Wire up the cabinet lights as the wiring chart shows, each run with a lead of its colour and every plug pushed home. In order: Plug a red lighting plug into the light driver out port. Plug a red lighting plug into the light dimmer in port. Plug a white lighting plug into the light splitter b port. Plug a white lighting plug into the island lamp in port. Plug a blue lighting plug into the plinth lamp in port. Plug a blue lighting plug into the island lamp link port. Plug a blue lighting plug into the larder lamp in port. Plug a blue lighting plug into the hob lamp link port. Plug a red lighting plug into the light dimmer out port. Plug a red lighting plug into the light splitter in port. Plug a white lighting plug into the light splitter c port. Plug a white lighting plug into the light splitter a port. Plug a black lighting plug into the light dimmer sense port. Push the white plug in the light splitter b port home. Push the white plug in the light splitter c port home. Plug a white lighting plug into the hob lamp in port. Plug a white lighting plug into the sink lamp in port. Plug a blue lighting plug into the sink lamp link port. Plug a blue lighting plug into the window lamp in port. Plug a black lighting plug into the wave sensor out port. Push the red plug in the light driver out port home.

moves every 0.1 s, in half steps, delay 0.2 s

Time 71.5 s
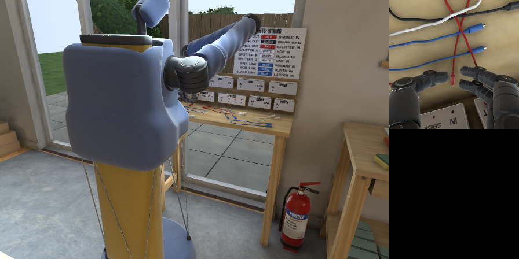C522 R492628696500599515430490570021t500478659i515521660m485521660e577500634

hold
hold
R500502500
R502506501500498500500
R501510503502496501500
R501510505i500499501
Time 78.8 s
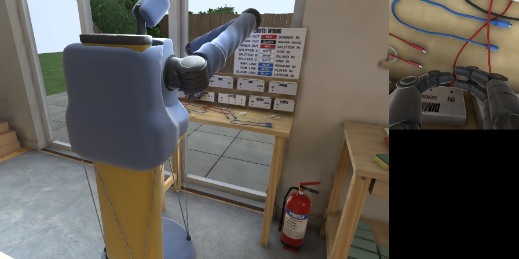C522 R504623703505599512407501536002t500486659i515508660m485512661e576493631

R498502499
hold
hold
hold
hold
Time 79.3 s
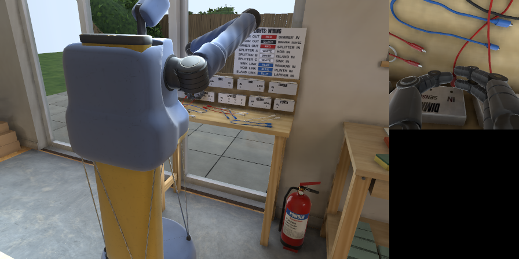C522 R504623703505599512407501536002t500486659i515508660m485512661e576493631

hold
R499498502499500502500t500517489i500487492m500484491
R501496505495504504500
R502496508
R504498509497502501500t500518488
R502500508
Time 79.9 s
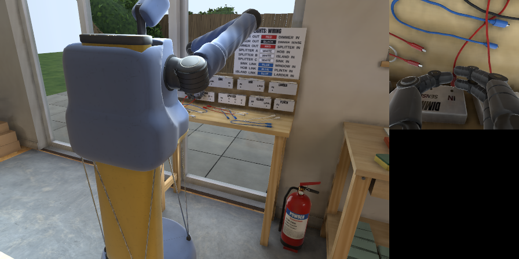C522 R504622704504599510407500538001t500486659i515508661m485512661e577494631

R500502507e495496501
R500502507
R500498507
R502500508
R502500508
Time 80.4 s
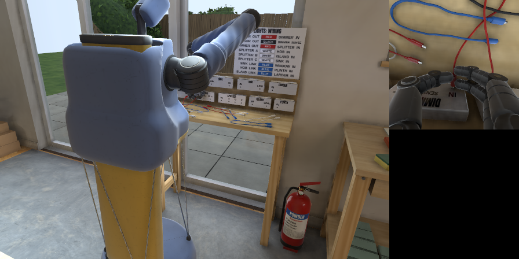C522 R505622706504600509408500538001t500486660i515508661m485512661e576493632

R503500511
R504500514
R504500514
R503500511
R504500514
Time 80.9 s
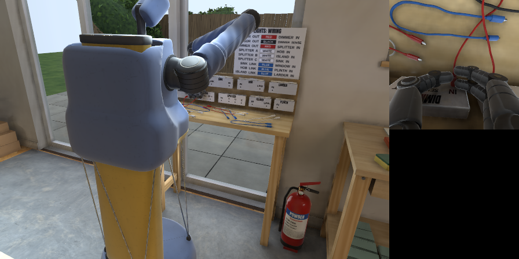C522 R506622707504600509407500538001t500486660i515508661m485512661e576494632

R505500515
R498500499
hold
hold
hold
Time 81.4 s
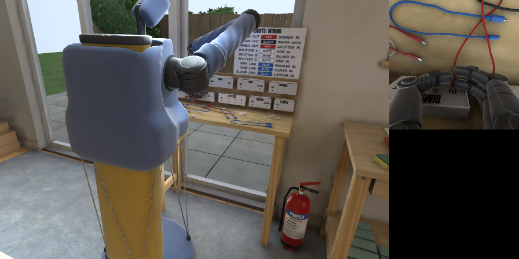C522 R506623707504600509407500538001t500487660i515508661m485512661e576494632

hold
hold
R498500499
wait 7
Rt500517488
Rt500510492i500493494m500490493
Rt500498498i500505498m500502497
Rt500491499i500512499m500509498
R497498498t500490500i500514500m500510499
Rm500509501
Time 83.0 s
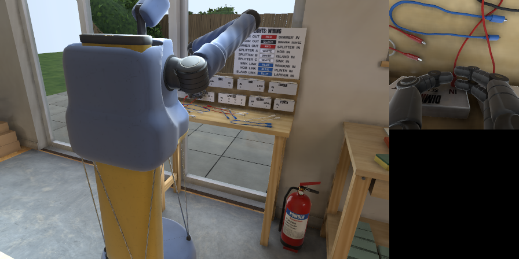C522 R506622707504600509407500538011t500482658i515515659m485516659e576494632

Rt500497500i500504501m500504501
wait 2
Rm500499500
R498498496
R495486492
R498474487500502500500
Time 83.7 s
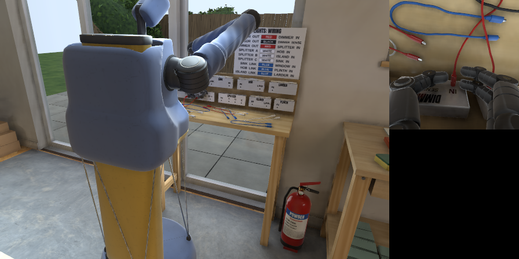C522 R506622707504600509407500538022t500477658i515521660m485521660e576494632

R513472478500504500500
R532478470498504499500
R553488461498506499500e540488459
R570498456499510497500e550492451
R582504451499512497500e560498442
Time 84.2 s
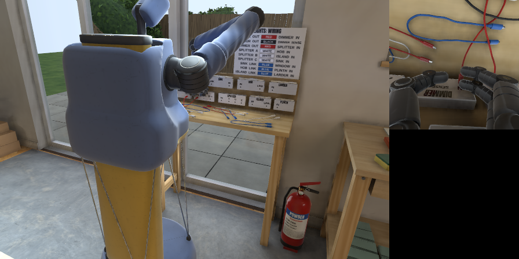C522 R515616699505599509409500542022t500477658i515521660m485521660e582490624

R589504448499512497500e562502439
R591502447499512497500e562502434
R590500446498512496500e560504433
R590502446497512498500e557506431
R591502447497514498500e556508429
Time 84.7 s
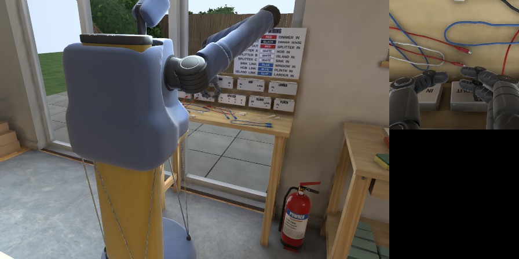C522 R537617687507599508414502551022t500477658i515521660m485521660e599490607

R591500447498514496500e552506428
R591502447498512496500e548506426
R589502448499512497500e546510425
R591502447498512496500e545512424
R591500447498512496500e540512424
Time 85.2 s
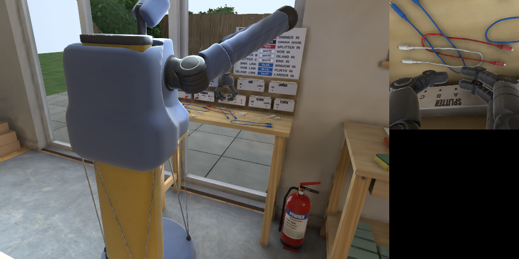C522 R564617671509599506421503562022t500477658i515521660m485521660e613493586

R591502447498512496500e538514423
R590500446498512496500e536516424
R590502446498514496500e533518424
R590502449498514496500e532522426
R590504449498512496500e528522428
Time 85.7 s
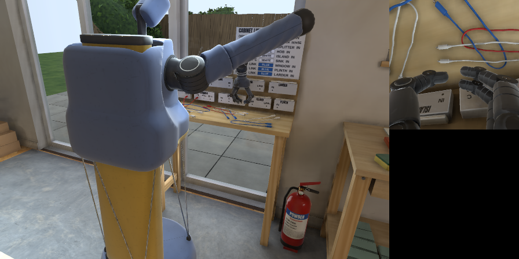C522 R590618657511599503429506570022t500477658i515521660m485521660e624497565

R591508447498512496500e525524429
R589510448498512496500e523524430
R585512450498512496500e520528438
R578518458498512496500e517526447
R566526467498512496500
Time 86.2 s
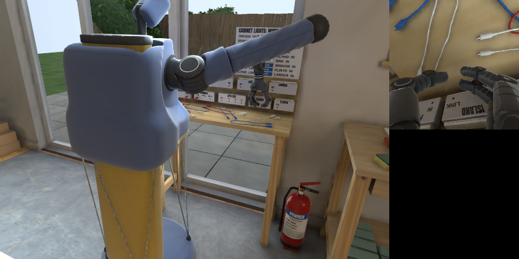C522 R614620643512599500437508578022t500477658i515521660m485521660e631504545

R548530477498512496500
R527532490498512496500
R512528500499510497500
R503518502499506497500
R500510500
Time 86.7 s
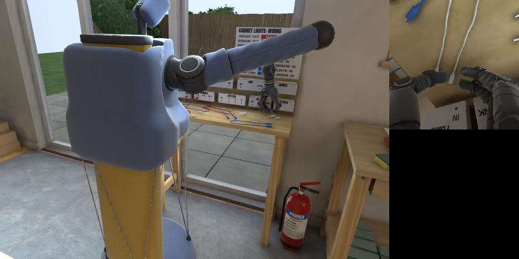C522 R624628640514599497446510583022t500477658i515521660m485521660e633510542

R498504499500502500500
hold
hold
hold
R500504500
R503506502501502498500
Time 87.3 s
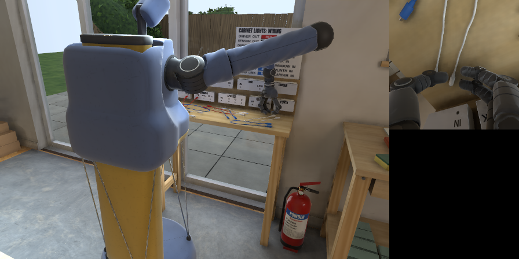C522 R624629640514599497447510584022t500477658i515521660m485521660e633510543

R506508501
R504508500
R504510500
R505508503
R505508503
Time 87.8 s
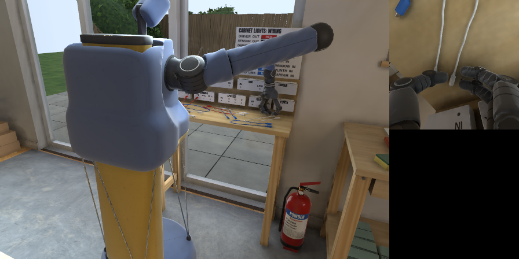C522 R626631640514599497447510584022t500477658i515521660m485521660e633511543

hold
R500504500e497494505
R499504502e498494503
R501504503e500500504
R503504499e501504503
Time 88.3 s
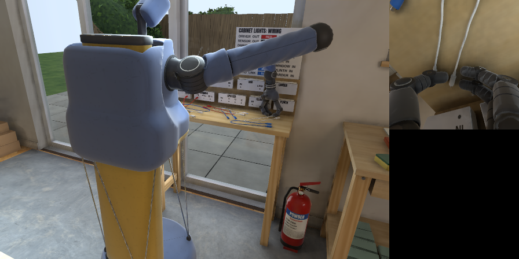C522 R627633641514599497447510584022t500477658i515521660m485521660e633511544

R503504499e501504503
R502506501e501504503
R497500498
hold
Ri500501501
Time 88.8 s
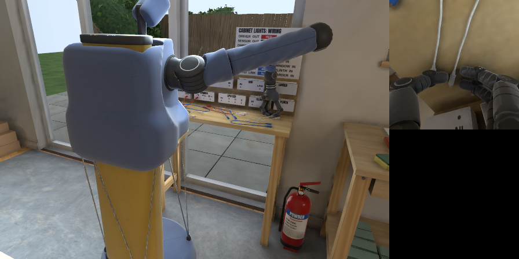C522 R627633641514599497447510584022t500477658i515521660m485521660e633511544

Ri500501501
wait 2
Rt500505500i500496500m500495500
R499500502i500495500
R501500503m500495500
Rt500504500i500495500m500495500
Ri500495500m500495500
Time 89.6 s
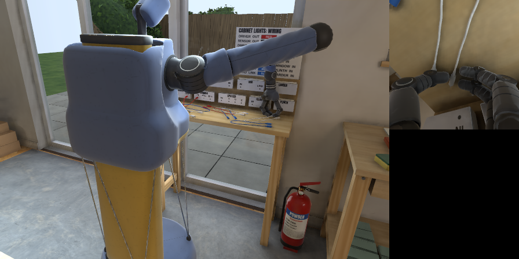C522 R628633641514599497447510584014t500481658i515518660m485517660e633511545

Rt500503500i500495500m500495500
Rt500504500i500495500m500495500
Rt500504500i500495500m500495500
Rt500499500i500495500m500499500
Rt500502498i500498499m500497498
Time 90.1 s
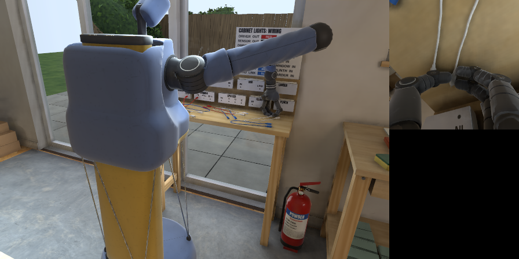C522 R628633642514599497447510584004t500485659i515511660m485511661e633511545

R498502499t500506497i500496498m500495497
Rt500506497i500498498
Rt500506497i500497498
Rt500506497
Rt500507496m500494497
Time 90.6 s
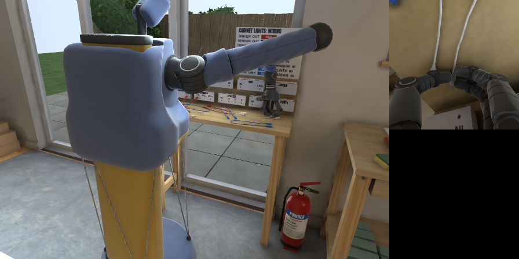C522 R628633642515599497447510584003t500485659i515509660m485511661e633511545

Ri500496498
R498492499t500508496m500493497
R497484498
R492470498t500509495i500495497m500492496
R484462495i500494497
R464460490500492500500t500510494m500491495
R445462484501484498500e497482482
